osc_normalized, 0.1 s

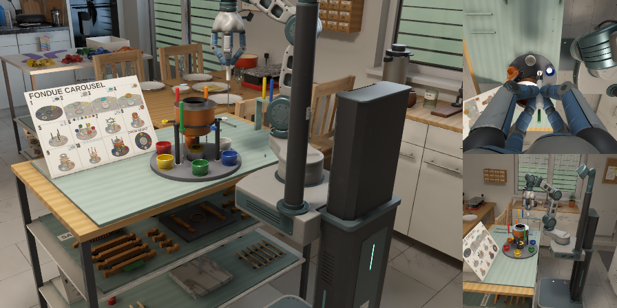R 399 10 379, 1 -1 -100, -71 70 -2, 7, tips 0 -14 156, 13 0 157, 0 12 157, -13 0 157. Base. Camera -762 990 673, 70 -60 -39, -65 -76 1

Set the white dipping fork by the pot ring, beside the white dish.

[-0.005, 0.016, -0.004, 0.000, 0.000, 0.000, 1.00, 0.000, 0.000, 0.000, 0.000, 0.000, 0.000, 0.000, 0.000, 0.000, 0.000, 0.000, 0.000, 0.000, 0.000, 0.000]
